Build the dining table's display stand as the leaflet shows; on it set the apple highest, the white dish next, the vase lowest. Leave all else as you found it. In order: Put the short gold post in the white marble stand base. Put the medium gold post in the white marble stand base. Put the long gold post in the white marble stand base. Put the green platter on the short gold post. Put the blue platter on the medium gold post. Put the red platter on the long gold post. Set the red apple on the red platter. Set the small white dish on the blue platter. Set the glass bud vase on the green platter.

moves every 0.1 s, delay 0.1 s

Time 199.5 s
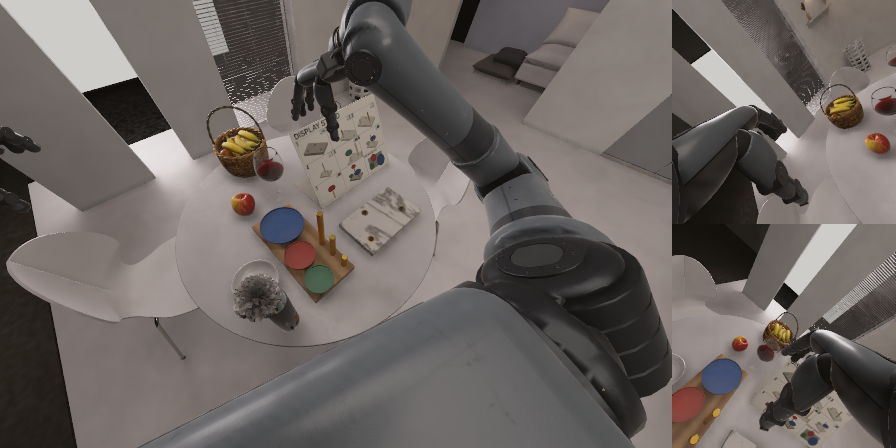C556 R492572358496600502424496565088t517494624i528598626m506599625r483599621e583579319 L373561318487593536526538411084t517504624i528404625m506402625r483403621e389595221 E476555

R505526489501482501500t500503499i500495498m500495500 L471488512515505506500t500490500i499510500m500511500r500505500
R505526489500482501500t500504500m500496500r500495500 L475490510513504505500t500495500i500505500m500505500r500505500
R505526489500482501500t500503499i500503498m500495499r500495500 L483493507510503503500t500496500i500505500m500503500r500505500
R505526489500482501500t500507500i501513499m500495500r500495500 L490496505507502502500i500501500r500505500
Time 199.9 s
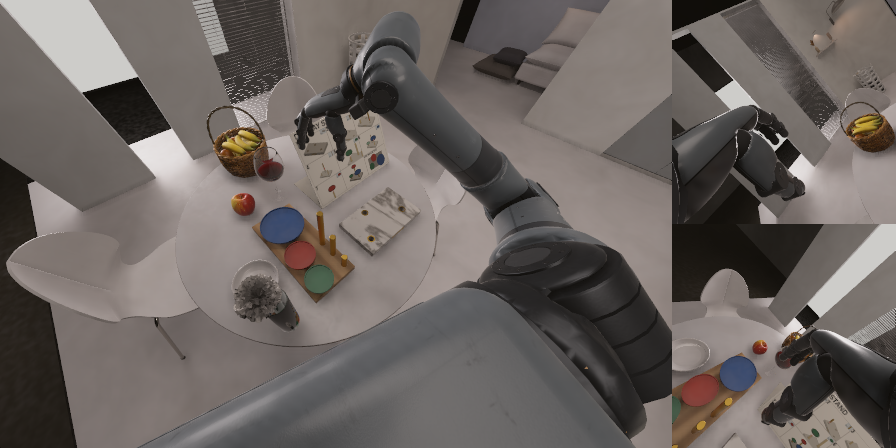C556 R494583353494600501409494541074t517500624i527590625m506592625r483593621e588586311 L361556323483582555516557419065t517495624i527413625m506414625r484411621e391598221 E476555

R505524488501482500500t500504500m500495500r500495500 L496498502t500493500i500504500m500502500
R504523488501483500500t500505500m500495500r500495500 Lt499499500i500501500m500501500
R504524488500482500500t500504500m500495500r500495500 Lt500498500i500502500m500501500
R505524489500482500500t500506500m500495500r500495500 Li500499500m500499500
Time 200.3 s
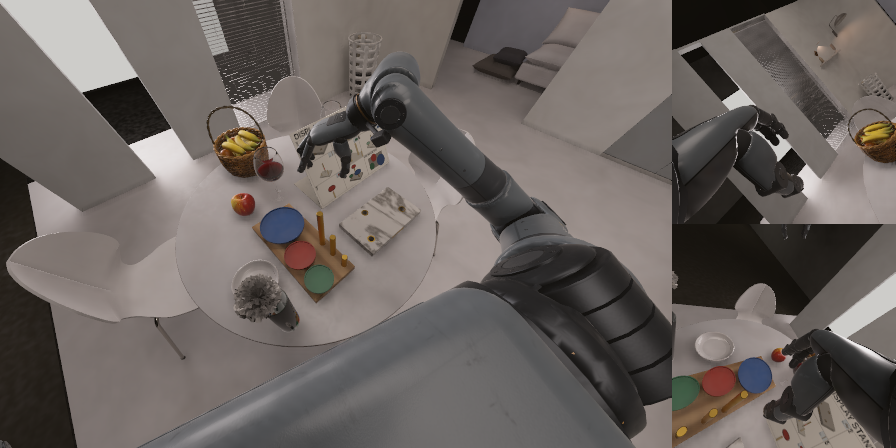C556 R496594348492600501401492515071t517506624i529601625m506586624r484586621e591591306 L360555324483579558514561422060t517492624i527416625m506415625r484415621e391598221 E476555

R505523490500482500500m500495500r500495500
R504523490500482500500t500506500m500495500r500495500
R504524489500482500500t500503500m500495500r500495500
R505525489500482499500t500503500m500495500r500495500
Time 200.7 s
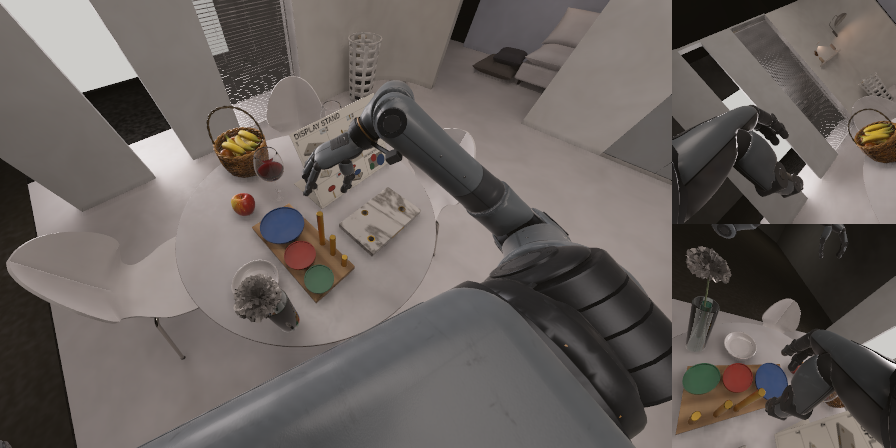C556 R498604343492600499401492488061t517512624i529601625m506580625r484580621e592593302 L360555324483579558514561422060t517491624i527415625m506414625r484415621e391598221 E476555

R505526489500482499500t499503500
R504527490501482500500 Lm500501500
R505529491501482499500t500503500
R505530491500482499500i500499500m500499500r499507500
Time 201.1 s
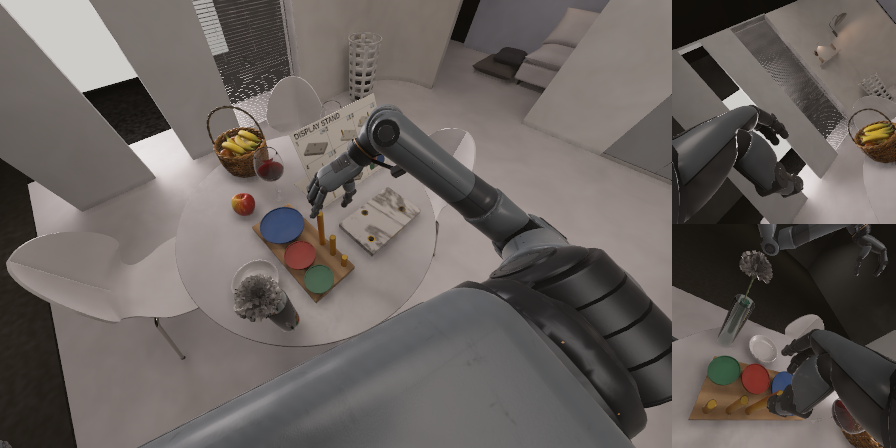C556 R500616338493600498408493461056t517515624i529601625m506576624r485576621e591595301 L360555324483579558514561422060t517491624i527415625m506415625r484415621e391598221 E476555

R505533491500482499500t501512498i500493501m500496499
R505536491500482499500t500501500i500497499m500501500r500499500
R506538491500483499500i500496498m500501500
R506539492500484500500i500497498
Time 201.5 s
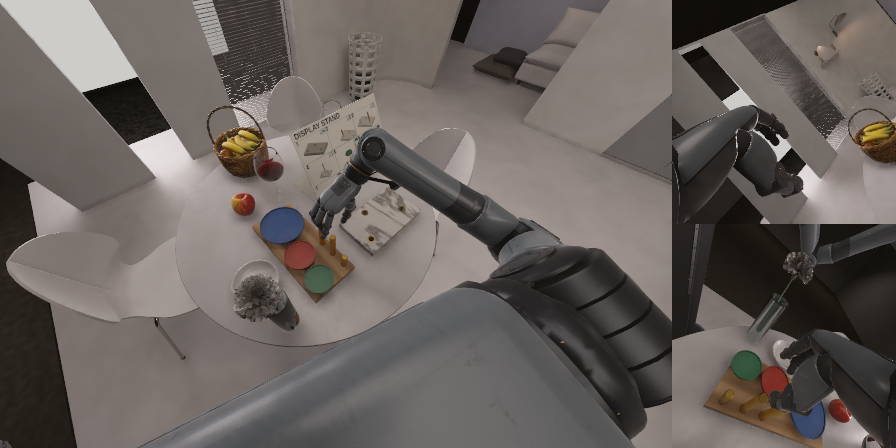C556 R502631334495600496422494438047t517521623i528594627m506575624r484580621e590597300 L360555324483579558514561422060t517491624i527415625m506415625r484415621e391598221 E476555

R505536494501486500500i499493499
R505532495501489499500i499489500r500499500
R504527496500491499500i499489500
R502521497500493500500i499489500
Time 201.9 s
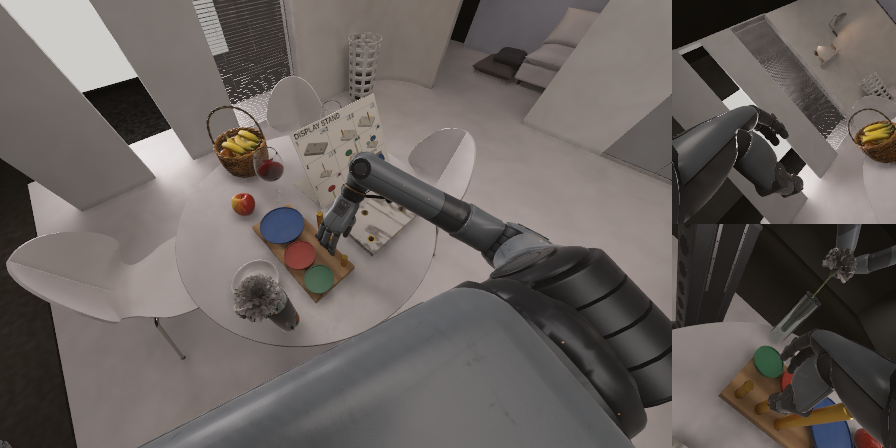C556 R505646332496600496436494423046t517518624i527585625m506576624r485577621e587599300 L360555324483579558514561422060t517491624i527415625m506415625r484415621e391598221 E476555

R501514499500496500500t501511499i500497500m500497500
R502508500501498500500t500499500i500499500m500501500
R501504500t500498500i500498500m500501500
hold
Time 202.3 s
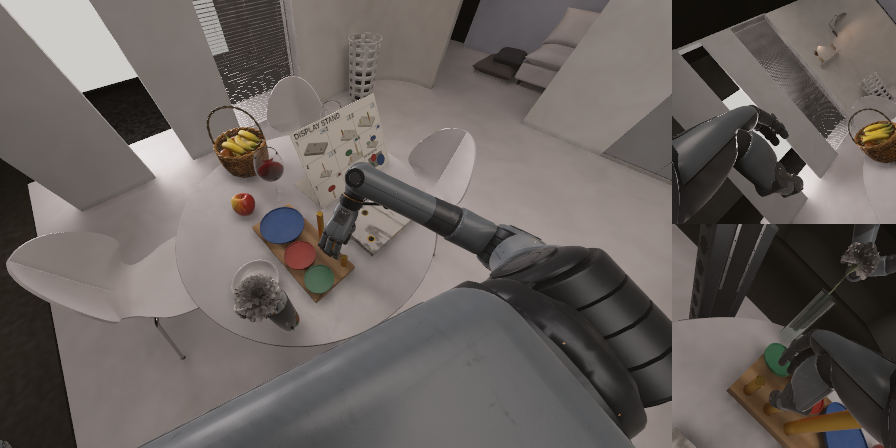C556 R506652331496600496441495420039t517522624i526579625m506575624r485576621e587600300 L360555324483579558514560422060t517491624i527415625m506415625r484415621e391598221 E476555

hold
hold
hold
R501502498
R503506497
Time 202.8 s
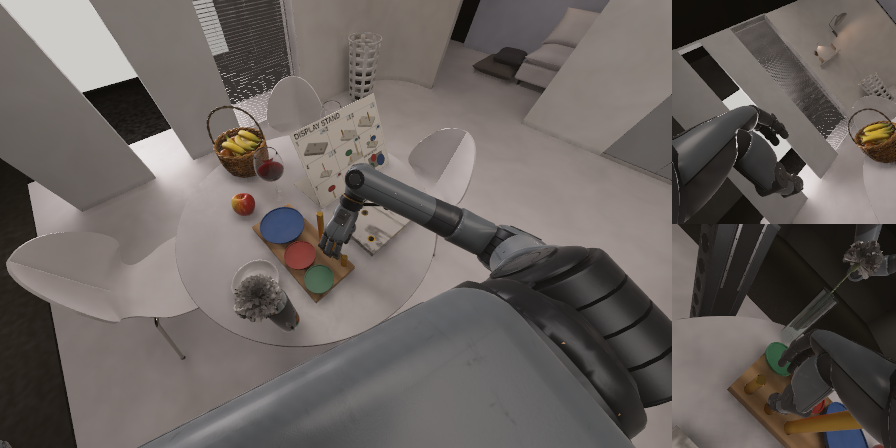C556 R506652331496600496441495420042t517518624i526576625m506576624r485576621e587600300 L360555324483579558514561422060t517491624i527415625m506415625r484415621e391598221 E476555

R505511495499500499500
R506514493
R506517493
R506518495
